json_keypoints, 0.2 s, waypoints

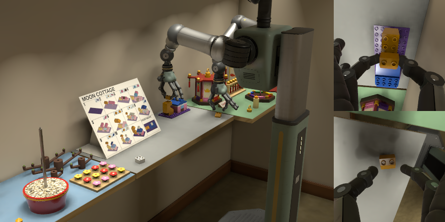R 356 -170 832, -5 -1 -100, -97 -25 5, 37, tips 0 -29 145, 23 99 132, 0 26 147, -23 103 129. L 599 -19 896, -5 1 -100, 100 -3 -5, 24, tips 0 22 144, 23 -78 145, 0 -20 145, -23 -78 145. Base. Camera -742 1928 1603, 54 -78 -32, -82 -57 0
{"right": {"points": [361.4, -168.7, 951.4, 383.3, -163.1, 830.2, 327.8, -177.2, 833.0], "thumb": [0.0, -28.7, 145.0], "index": [23.0, 99.3, 132.1], "middle": [0.0, 26.4, 146.8], "ring": [-23.0, 102.5, 129.3]}, "left": {"points": [605.9, -20.9, 1015.7, 621.6, -20.1, 894.7, 577.4, -18.8, 897.1], "thumb": [0.0, 21.7, 143.7], "index": [23.0, -77.6, 144.9], "middle": [0.0, -20.4, 145.0], "ring": [-23.0, -77.6, 144.9]}, "base": [0.0, 0.0, 0.000]}

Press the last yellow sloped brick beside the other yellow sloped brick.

{"right": {"points": [361.7, -168.6, 945.6, 383.7, -163.2, 824.3, 328.0, -177.4, 827.2], "thumb": [0.0, -29.0, 145.4], "index": [23.0, 102.9, 128.7], "middle": [0.0, 26.2, 146.7], "ring": [-23.0, 102.5, 129.5]}, "left": {"points": [604.6, -21.8, 1012.9, 613.5, -21.5, 892.3, 583.8, -20.6, 893.8], "thumb": [0.0, -9.0, 127.7], "index": [23.0, -77.4, 144.9], "middle": [0.0, 23.6, 118.2], "ring": [-23.0, -77.7, 144.9]}, "base": [0.2, 0.1, 0.001]}
